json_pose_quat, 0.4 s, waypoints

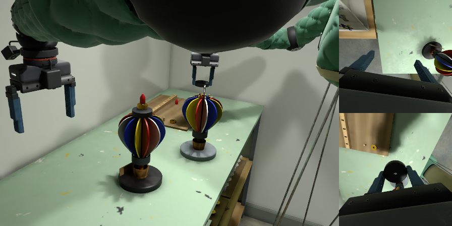R 628 -122 230, 0 0 -100, -78 -62 0, 59. L 579 621 291, 0 0 -100, 0 -100 0, 110. Base. Camera 14 948 547, 55 -76 -35, -80 -60 6
{"right": {"position": [0.628, -0.122, 0.230], "rotation": [0.002, -0.901, 0.434, 0.000], "gripper": 0.059}, "left": {"position": [0.579, 0.621, 0.291], "rotation": [0.002, 1.000, -0.002, -0.002], "gripper": 0.110}, "base": [0.000, 0.000, 0.000]}

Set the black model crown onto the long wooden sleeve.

{"right": {"position": [0.548, 0.003, 0.300], "rotation": [0.002, -0.930, 0.367, 0.001], "gripper": 0.049}, "left": {"position": [0.579, 0.620, 0.291]}}
